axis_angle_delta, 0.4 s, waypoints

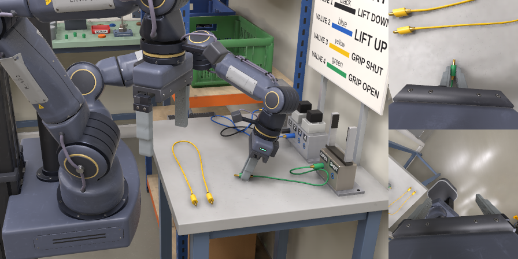R 182 -431 329, 0 0 -100, -60 -80 0, 110. L 458 -49 15, -32 10 -94, 30 95 0, 13. Base. Camera 66 -1150 663, 20 89 -41, 98 -22 1

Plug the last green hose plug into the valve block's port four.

right position: 0.0 0.0 0.0
left position: 0.5 0.3 5.2; rotation: 0.02 0.01 1.00 7.6; gripper: 0.0
base: 0.0 0.0 0.0
